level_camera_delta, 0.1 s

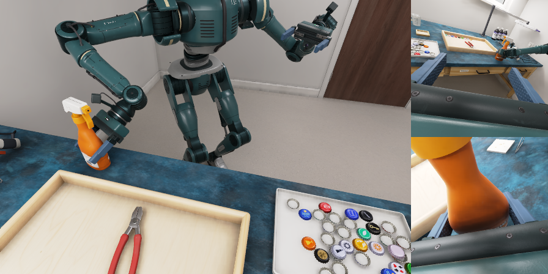R -341 462 484, -61 46 -64, -73 0 69, 80. L 313 258 791, -67 7 -74, -74 -11 66, 109. Camera 643, 0 64 76, 100 0 0

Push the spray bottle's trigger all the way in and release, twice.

R519481496501493499490 L486506485502500498462
